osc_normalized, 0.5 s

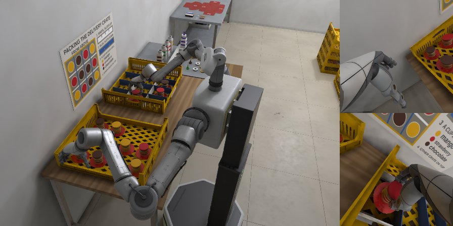R 714 -288 854, 0 0 -100, 99 12 0, 51, tips 13 16 134, 26 83 136, 7 83 136, -11 47 60. L 506 522 1030, 0 0 -100, -99 -17 0, 104, tips 9 10 133, 25 -112 135, 6 -113 135, -11 -113 131. Base. Camera -248 1103 2032, 34 -70 -63, -89 -46 2

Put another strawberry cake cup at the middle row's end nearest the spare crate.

[-0.002, -0.003, -0.160, -0.002, 0.006, 0.001, 0.31, 0.000, 0.000, 0.000, 0.000, 0.000, 0.000, 0.000, 0.000, 0.000, 0.000, 0.000, 0.000, 0.000, 0.000, 0.000, 0.000, 0.000, 0.000, -1.00, 0.000, 0.000, 0.000, 0.000, 0.000, 0.000, 0.000, 0.000, 0.000, 0.000, 0.000, 0.000, 0.000, 0.000, 0.000]
